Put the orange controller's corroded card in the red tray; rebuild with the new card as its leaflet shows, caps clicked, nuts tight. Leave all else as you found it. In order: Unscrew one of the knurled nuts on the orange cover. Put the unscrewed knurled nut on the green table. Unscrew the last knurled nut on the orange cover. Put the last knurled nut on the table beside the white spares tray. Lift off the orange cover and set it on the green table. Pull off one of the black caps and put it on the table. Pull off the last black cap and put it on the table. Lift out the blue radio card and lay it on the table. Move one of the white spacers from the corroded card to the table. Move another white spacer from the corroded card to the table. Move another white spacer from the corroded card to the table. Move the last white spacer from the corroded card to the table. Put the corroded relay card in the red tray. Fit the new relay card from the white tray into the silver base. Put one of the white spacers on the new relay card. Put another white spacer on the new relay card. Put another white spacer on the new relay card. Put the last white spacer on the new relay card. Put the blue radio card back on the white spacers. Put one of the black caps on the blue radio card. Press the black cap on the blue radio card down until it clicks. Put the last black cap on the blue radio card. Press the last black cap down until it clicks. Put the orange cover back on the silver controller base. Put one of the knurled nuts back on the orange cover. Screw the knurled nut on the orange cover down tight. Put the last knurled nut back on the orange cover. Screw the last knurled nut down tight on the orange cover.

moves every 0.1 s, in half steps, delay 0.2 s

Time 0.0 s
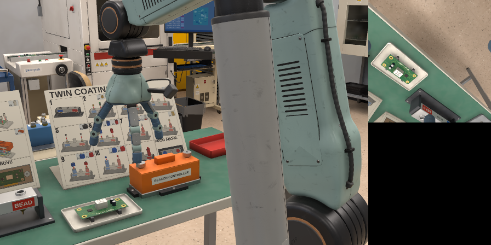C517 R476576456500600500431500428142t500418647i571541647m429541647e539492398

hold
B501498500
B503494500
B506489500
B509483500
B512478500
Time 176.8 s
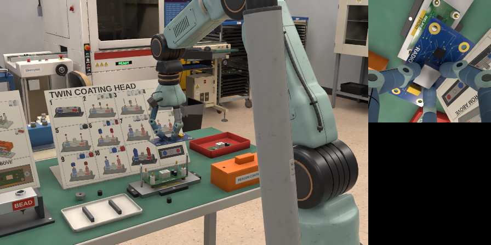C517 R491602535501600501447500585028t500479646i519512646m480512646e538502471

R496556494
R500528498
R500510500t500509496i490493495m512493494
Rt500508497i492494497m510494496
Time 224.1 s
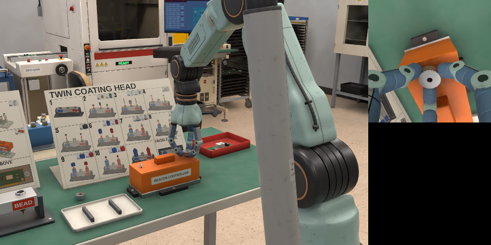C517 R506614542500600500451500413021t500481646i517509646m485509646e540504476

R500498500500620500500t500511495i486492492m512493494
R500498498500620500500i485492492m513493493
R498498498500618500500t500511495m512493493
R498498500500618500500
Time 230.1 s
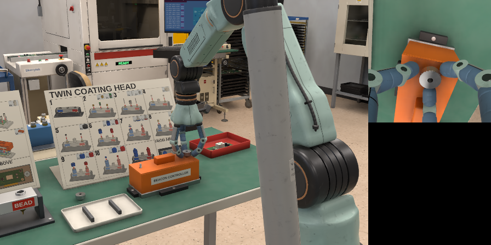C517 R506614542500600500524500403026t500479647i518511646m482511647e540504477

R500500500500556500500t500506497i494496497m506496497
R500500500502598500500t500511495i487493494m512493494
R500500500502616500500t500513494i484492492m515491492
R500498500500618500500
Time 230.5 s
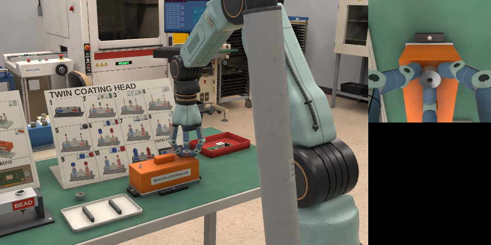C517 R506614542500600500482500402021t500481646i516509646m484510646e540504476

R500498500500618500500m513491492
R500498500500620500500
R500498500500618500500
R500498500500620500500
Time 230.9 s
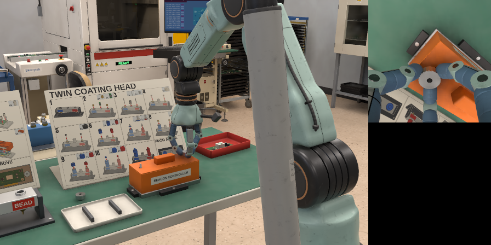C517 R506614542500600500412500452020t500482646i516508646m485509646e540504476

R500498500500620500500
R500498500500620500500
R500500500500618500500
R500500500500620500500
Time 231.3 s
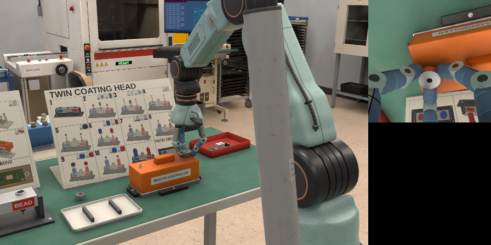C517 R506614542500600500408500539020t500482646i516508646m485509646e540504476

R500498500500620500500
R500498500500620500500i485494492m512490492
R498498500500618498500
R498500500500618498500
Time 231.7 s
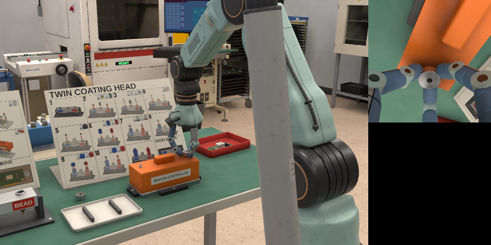C517 R507614542500600500474500597020t500482646i516509646m485509645e540504477

R500500500502620500500
R500498500502618500500i487493493m514491492
R500498498500618500500
R500498498500620500500
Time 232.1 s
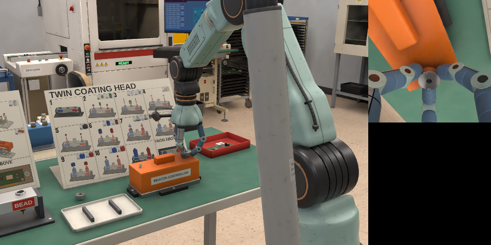C517 R506614542500600500559500581020t500482646i514509645m484509646e540504477

R500498500502620500500
R500498500502618500500
R500498500500618500500
R500500500500618500500
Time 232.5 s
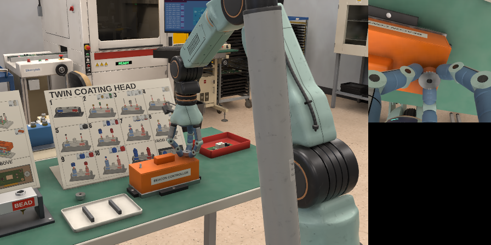C517 R506614542500600500600500504020t500482646i515509645m484509646e540504477

R500500500500620500500
R498498498500610500500
R498498500500568498500
R498498500500524498500
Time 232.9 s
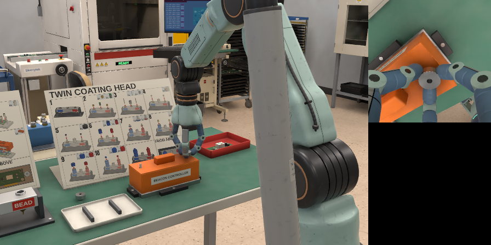C517 R506614542499600500567500426020t500482646i515509645m484509645e540504477

R500498500500504500500
hold
R500500500500498500500t500509496i490495495m510492495
R498500500500492500500t500503499i496498499m503497499
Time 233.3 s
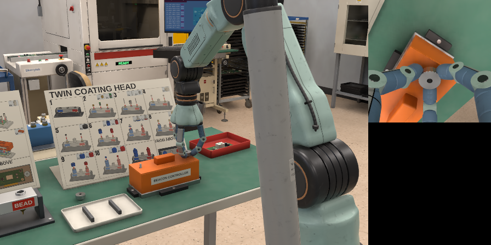C517 R507614542500600500558500419020t500482646i515509646m484509645e540504477

R498498500500478500500t500499500i501501500m499501500
R500500500500440500500t500497500i503501500m497502500
R500500498500402500500t500497500
R500500498500384500500
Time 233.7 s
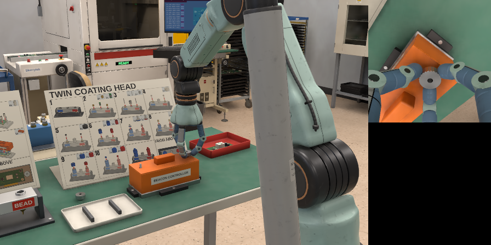C517 R506614542500600500575500434024t500480646i517511646m483510646e540504477

R500500500500382500500i501500500
R500500502498382500500t500499500
R500500500498382500500t500499500
R500500500500382500500t500499500i501501500m499500500
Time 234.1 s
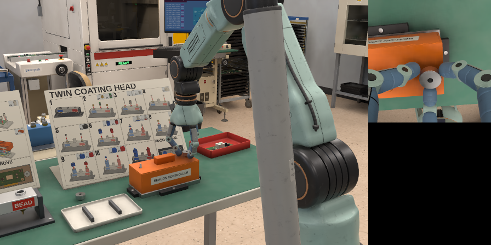C517 R506614542500600500599500517028t500478646i519511646m481511646e540504477

R500500500500382502500t500499500
R500500500498380500500t500499500i502501500
R502500500500380500500t500499500
R500500500500382500500
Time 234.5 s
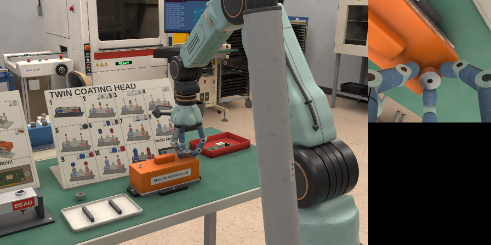C517 R506614542500600500549500587030t500477646i520512646m480511646e540504477

R500500500498382500500
R500500500498380500500m499501500
R500500500500380500500
R500500500500380500500
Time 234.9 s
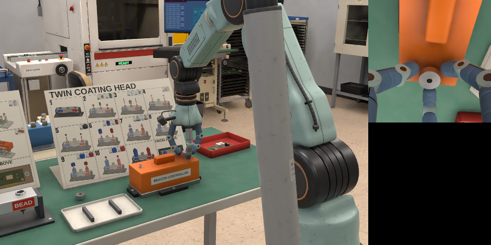C517 R506614542500600500462500593031t500476646i521512646m480512646e540504477

R500500500500382500500
R500500500500380500500
R500500500498380500500i500500501m500500501
R500500500498380500500
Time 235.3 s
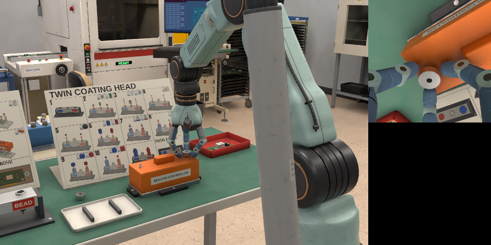C517 R506614542500600501404500528032t500476646i521512646m479512646e540504476

R500500500500382500500
R500500500500382500500
R500500500500380500500
R500500500500382500500
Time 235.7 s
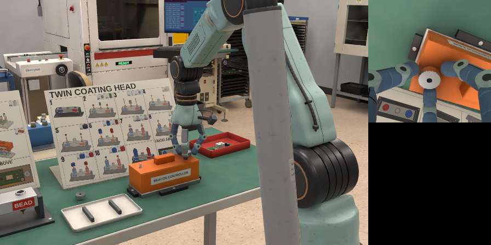C517 R506614542500600500419500442032t500476646i521512647m479512647e540504476

R500500500500382500500
R500500500500382500500
R500500500500388500500
R500500500500430500500
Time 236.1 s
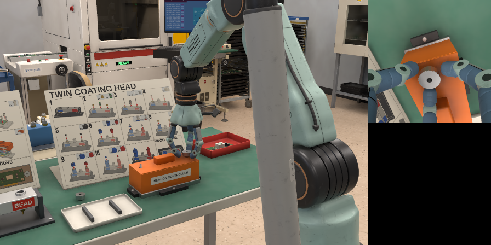C517 R506614542500600500494500400032t500476646i521512647m479512647e540504476

R500500500500476500500
hold
hold
R500500500500504500500t500505500i495497500m505497500
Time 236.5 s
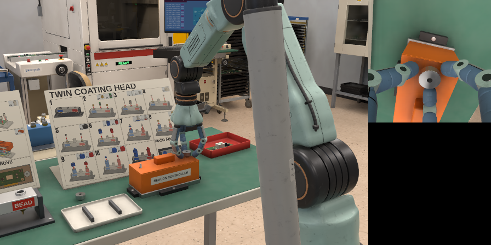C517 R506614542500600500526500403032t500476646i521512647m479512647e540504476

R498498500500506500500
R498498500500508500500t500505500m505497499
R500500500500518500500t500502499i496498498m503498498
R500500500500558500500t500505497i492495495m507496496
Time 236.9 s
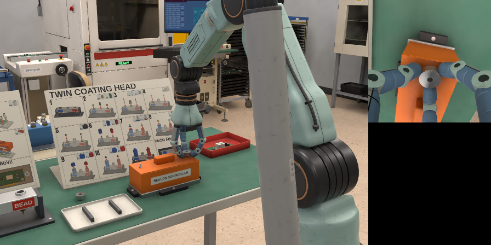C517 R506614542500600500522500402023t500481647i518510648m484510647e540504476

R500500500500598500500t500508496i487493493m510494494
R500500500500614500500t500509496m511493494
R500498500500620500500t500510496i486493493m511493494
R500498500500618500500t500511495i485492492m512492493
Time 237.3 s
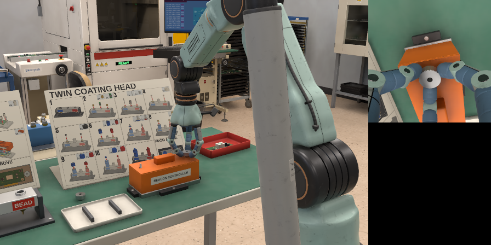C517 R506614542500600500461500408020t500481646i516509646m485509645e540504476

R500498500500618500500i484492492m513492493
R500498500500618500500
R500498500500620500500
R500498498500618500500
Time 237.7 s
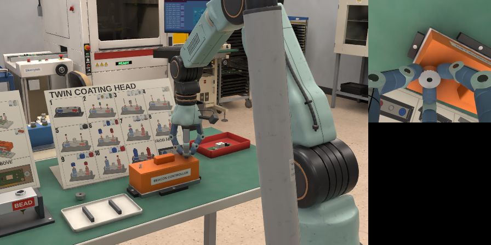C517 R506614542500600500404500473020t500481646i516509646m485508645e540504477

R500498498500620500500
R498498500500618500500
R498498500500618500500t500512495i486491492
R498498500500620500500
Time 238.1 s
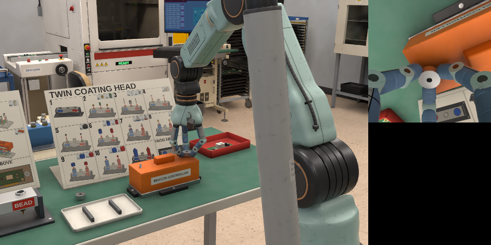C517 R506614542500600500419500559020t500481646i515509646m485508645e540504477

R498500498500620500500
R498500498500620500500
R498498500500618500500
R498498500500620498500
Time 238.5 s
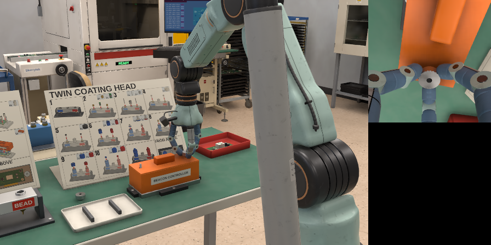C517 R506614542500600500496500600020t500482646i515510646m484508646e540504477

R498500500502620498500i487490492m515493492
R498500500502618500500
R498498500502620500500
R498500500500618500500
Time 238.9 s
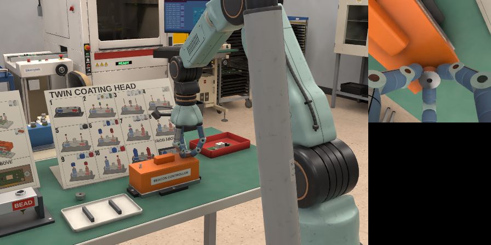C517 R506614542501600500576500565020t500482646i515510646m485509646e540504477

R498500500500618500500
R498498502502618500500
R498500502502620500500
R500500502500620500500
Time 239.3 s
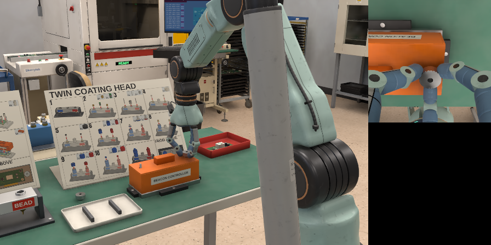C517 R506614542500600500598500482020t500482646i516510646m485510646e540504477

R500500502500610500500m513491493
R500500500500570500500
R500498500
Rt500509495i487491493m510492494
